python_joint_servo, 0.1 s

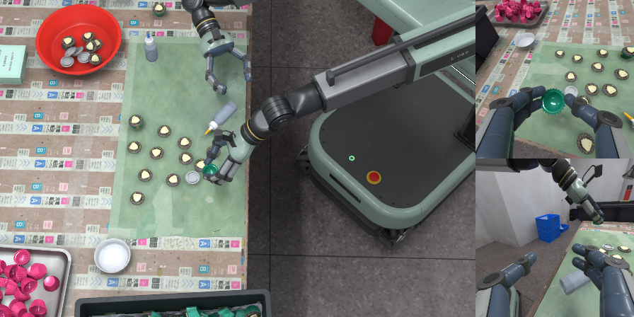R joints 37 69 142 71 -103 -24, 539 -261 108, 30 93 -20, 95 -31 -2, 54, tips 0 -36 146, 12 35 147, -12 35 147. L joints -22 83 181 3 -41 73, 754 -121 110, 61 -28 -74, -55 -82 -15, 29, tips 0 22 145, 12 -22 146, -12 -25 147. Torso joints 596. Camera 1260 504 1755, -31 -32 -89, -72 69 0
right.servo_j([0.652, 1.197, 0.142, 1.246, -1.803, -0.426])
right.gripper.move(0.054)
right.move_thumb(0.000, -0.036, 0.146)
right.move_index(0.012, 0.035, 0.147)
right.move_middle(-0.012, 0.035, 0.147)
left.servo_j([-0.382, 1.448, 0.181, 0.046, -0.710, 1.282])
left.gripper.move(0.029)
left.move_thumb(0.000, 0.022, 0.145)
left.move_index(0.012, -0.022, 0.146)
left.move_middle(-0.012, -0.025, 0.147)
torso.move(0.596)

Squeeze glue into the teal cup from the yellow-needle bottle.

right.servo_j([0.633, 1.238, 0.123, 1.168, -1.696, -0.306])
right.move_middle(-0.012, 0.034, 0.147)
left.gripper.move(0.014)
left.move_thumb(0.000, 0.020, 0.144)
left.move_middle(-0.012, -0.021, 0.146)
